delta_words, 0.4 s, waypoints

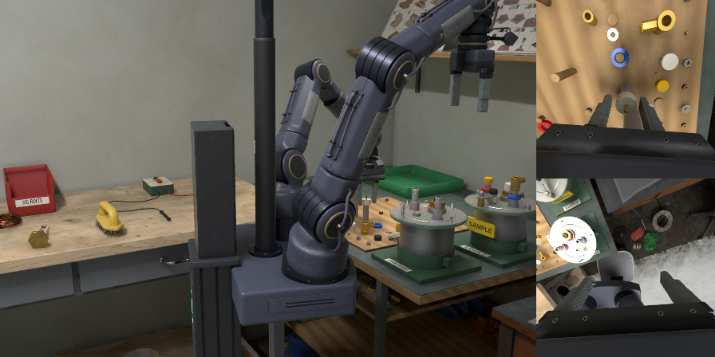R 455 160 1315, 0 100 0, 20 0 -98, 110. L 339 566 1925, 0 100 0, -98 0 -19, 44. Base. Camera 655, 0 25 97, 100 1 0

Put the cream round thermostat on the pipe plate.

R right 0 tipaway 0 L down 3 away 1 tipaway 0 B500500500
